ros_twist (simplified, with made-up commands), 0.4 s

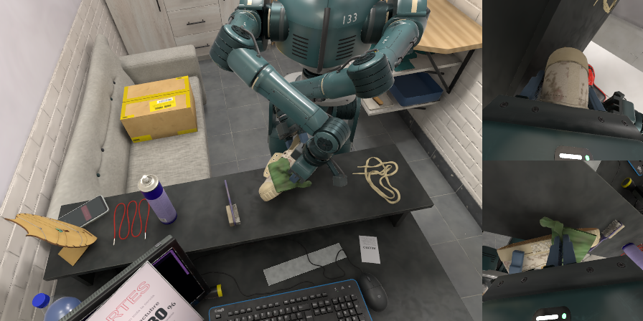R 474 -38 98, -8 -33 -94, 88 -46 8, 4. L 368 -27 58, 75 40 -53, 31 49 81, 66. Base. Camera 951 -30 785, -59 -19 -79, -20 98 -9

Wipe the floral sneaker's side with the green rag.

right_twist: {linear: {x: -0.066, y: 0.026, z: -0.001}, angular: {x: 0.00, y: 0.00, z: 0.00}}
right_gripper: {position: 0.000}
left_twist: {linear: {x: 0.000, y: 0.000, z: 0.000}, angular: {x: 0.00, y: 0.00, z: 0.00}}
left_gripper: {position: 0.056}
cmd_vel: {linear: {x: 0.000, y: 0.000}, angular: {z: 0.000}}
